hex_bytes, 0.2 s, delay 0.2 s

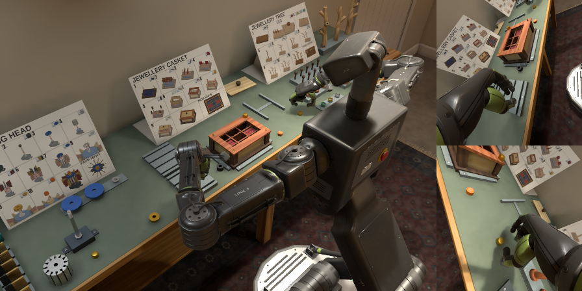R 365 1082 1467, -1 100 2, -99 -1 14, 23, tips 17 20 107, 17 74 108, 6 43 74, -10 40 66, -21 39 59. L -61 1000 973, 1 100 0, -13 0 -99, 13, tips 15 -33 124, 23 -61 125, 6 -61 126, -9 -40 66, -21 -39 59. Base. Camera 1125, -1 67 75, 100 1 0

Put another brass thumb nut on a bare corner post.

80A80F838800800800C17800800800800800800800800800800800800800800800800800800800800800DC3800800800800800800800800800800800800800800800800800800
